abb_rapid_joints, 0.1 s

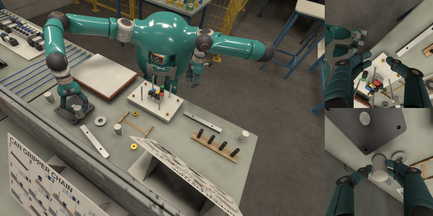R joints 110 93 -84 97 -76 70 86, 558 -364 102, 25 15 -96, -53 85 -1, 27, tips 0 -22 145, 12 21 146, -12 23 146. L joints 115 79 -61 136 -64 94 104, 330 174 153, 0 0 -100, 95 30 0, 32, tips 0 25 145, 12 -25 147, -12 -24 146. Torso joints 407. Base. Camera 1008 22 765, -62 1 -79, -9 99 8
T_ROB_R: MoveAbsJ [110.0,92.6,-83.7,97.0,-75.6,69.6,86.0], vmax, fine, tool0;
T_ROB_R: g_MoveTo 26.7;
T_ROB_R: Set_thumb [0.0,-21.9,144.6];
T_ROB_R: Set_index [11.5,21.3,146.1];
T_ROB_R: Set_middle [-11.5,22.5,146.3];
T_ROB_L: MoveAbsJ [115.2,78.7,-61.1,136.2,-64.3,94.3,103.8], vmax, fine, tool0;
T_ROB_L: g_MoveTo 32.5;
T_ROB_L: Set_thumb [0.0,25.1,145.2];
T_ROB_L: Set_index [11.5,-24.5,146.8];
T_ROB_L: Set_middle [-11.5,-24.4,146.4];
Set_torso [407.3];
Set_base [0.0,0.0,0.0];

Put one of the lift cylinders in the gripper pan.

T_ROB_R: MoveAbsJ [110.2,91.3,-81.4,103.9,-74.0,70.2,81.6], vmax, fine, tool0;
T_ROB_R: g_MoveTo 11.9;
T_ROB_R: Set_thumb [0.0,0.9,134.8];
T_ROB_R: Set_index [11.5,3.9,139.8];
T_ROB_R: Set_middle [-11.5,3.1,139.7];
T_ROB_L: MoveAbsJ [115.1,78.7,-61.1,136.2,-64.4,94.2,103.8], vmax, fine, tool0;
T_ROB_L: g_MoveTo 32.6;
T_ROB_L: Set_thumb [0.0,24.8,145.2];
T_ROB_L: Set_index [11.5,-25.1,146.8];
T_ROB_L: Set_middle [-11.5,-25.0,146.3];
Set_base [0.0,0.1,0.0];
